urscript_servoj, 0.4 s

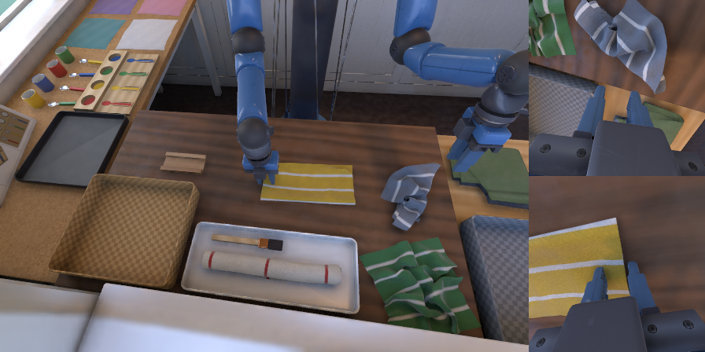R joints -11 19 76 5 -94 11, 542 -108 834, 0 9 -100, 1 -100 -9, 30. L joints 20 17 105 4 -111 -108, 528 366 983, 21 0 -98, -98 -2 -21, 31. Torso joints 736. Base. Camera 916 -19 1540, -47 -12 -87, -13 99 -6
servoj([-0.1892, 0.3267, 1.3230, 0.0845, -1.6345, 0.1857]) # right
rq_move(174) # right
servoj([0.3560, 0.2934, 1.8401, 0.0730, -1.9341, -1.8774]) # left
rq_move(170) # left
set_torso([0.736])
set_base([0.000, 0.000, 0.0000])

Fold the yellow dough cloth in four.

servoj([-0.1910, 0.3281, 1.3167, 0.0942, -1.6290, 0.1798]) # right
rq_move(201) # right
servoj([0.3570, 0.2949, 1.8375, 0.0736, -1.9336, -1.8781]) # left
set_base([0.000, 0.000, -0.0004])
